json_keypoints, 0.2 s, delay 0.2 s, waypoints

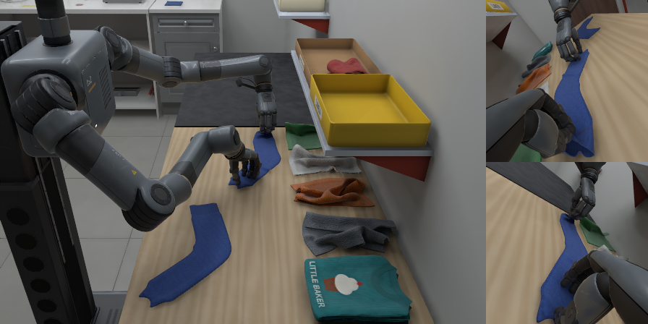R 494 125 17, 3 3 -100, 55 83 4, 31, tips 16 23 123, 26 70 125, 6 70 125, -15 71 121. L 576 423 39, 0 -3 -100, -20 98 -3, 0, tips 17 -50 118, 24 -54 124, 6 -56 124, -13 -50 121. Base. Camera 477 -1061 782, 1 86 -51, 100 -1 0
{"right": {"points": [489.9, 122.3, 137.4, 479.4, 104.2, 16.5, 507.7, 146.8, 18.5], "thumb": [16.4, 22.7, 123.1], "index": [25.6, 70.3, 125.0], "middle": [5.6, 70.4, 124.6], "ring": [-14.7, 70.6, 121.1]}, "left": {"points": [575.5, 426.8, 158.6, 573.5, 432.6, 38.3, 577.6, 413.0, 38.9], "thumb": [16.6, -50.0, 118.3], "index": [24.1, -54.3, 124.1], "middle": [5.6, -56.1, 124.1], "ring": [-12.9, -50.4, 121.3]}, "base": [0.0, 0.0, 0.000]}

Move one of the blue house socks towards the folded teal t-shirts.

{"right": {"points": [492.0, 124.9, 133.8, 489.8, 119.7, 13.5, 500.9, 136.4, 14.2], "thumb": [20.7, 60.2, 109.6], "index": [23.7, 47.3, 117.9], "middle": [5.6, 57.9, 121.1], "ring": [-14.3, 62.5, 121.2]}, "left": {"points": [576.2, 426.7, 157.5, 574.2, 432.5, 37.3, 578.5, 412.9, 37.9], "thumb": [21.7, -69.8, 106.8], "index": [22.2, -35.3, 114.9], "middle": [5.6, -45.0, 118.7], "ring": [-13.1, -51.2, 121.3]}, "base": [0.0, 0.0, -0.001]}
